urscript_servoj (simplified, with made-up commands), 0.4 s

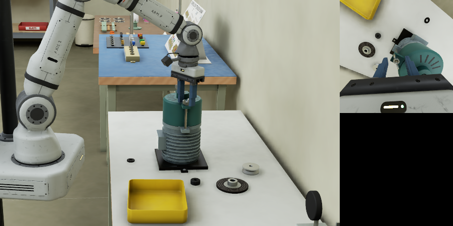R joints -20 16 105 0 59 155, 514 169 971, 0 0 -100, -71 70 0, 43. Torso joints 407. Base. Camera 558 -1609 1531, -5 95 -32, 100 6 3
servoj([-0.3558, 0.2799, 1.8283, -0.0001, 1.0343, 2.7070])
rq_move(156)
set_torso([0.407])
set_base([0.000, 0.000, 0.0000])

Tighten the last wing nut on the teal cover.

servoj([-0.3565, 0.2791, 1.8278, -0.0016, 1.0347, 1.7916])
